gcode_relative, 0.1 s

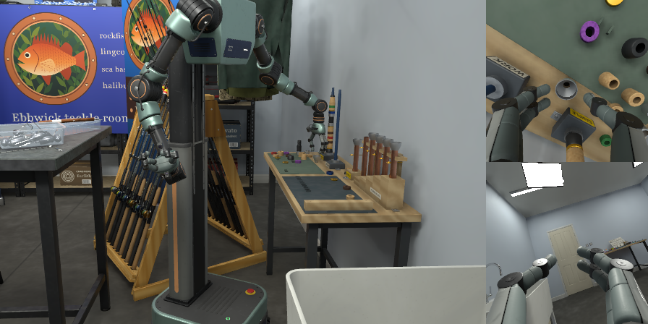R 79 -488 226, 29 -84 45, -86 -44 -27, 31, tips 0 -25 145, 12 23 147, -12 23 147. L 292 652 67, 0 0 -100, -85 52 0, 50, tips 0 34 146, 12 -33 146, -12 -33 146. Base. Camera 831 -1516 496, -40 89 -22, 91 41 1

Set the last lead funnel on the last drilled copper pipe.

T1 G91 G1 X0.0 Y0.0 Z0.0 A0.0 B0.0 C0.0 S31.2
T2 G91 G1 X0.5 Y0.4 Z-6.9 A0.0 B0.0 C0.0 S49.6
